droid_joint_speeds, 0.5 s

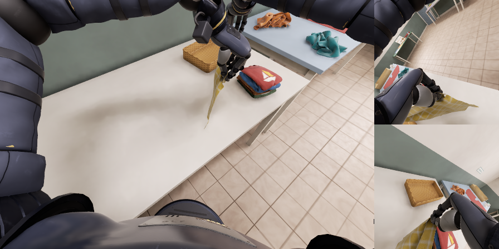R joints 109 17 -103 70 -108 64 -120, 713 -54 283, 13 0 -99, 99 1 13, 0, tips 15 41 124, 21 47 125, 8 49 127, -13 47 122, -28 49 109. L joints 108 23 -93 95 111 -56 -16, 492 -55 277, 9 1 -100, -9 100 0, 0, tips 12 -42 124, 21 -47 125, 5 -50 127, -13 -47 122, -27 -49 110. Torso joints 657. Base. Head 8 56. Camera 121 10 556, 55 8 -83, 14 -99 0

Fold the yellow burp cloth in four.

[-0.07, 0.02, -0.01, -0.01, 0.00, -0.06, -0.05, 1.00, 0.000, 0.000, 0.000, 0.000, 0.000, 0.000, 0.000, 0.000, 0.000, 0.000, 0.000, 0.000, 0.000, 0.000, 0.000, -0.17, -0.03, 0.01, -0.09, 0.06, -0.02, -0.10, 1.00, 0.000, 0.000, 0.000, 0.000, 0.000, 0.000, 0.000, 0.000, 0.000, 0.000, 0.000, 0.000, 0.000, 0.000, 0.000, 0.000, 0.000, 0.000, 0.000, 0.00, 0.00]
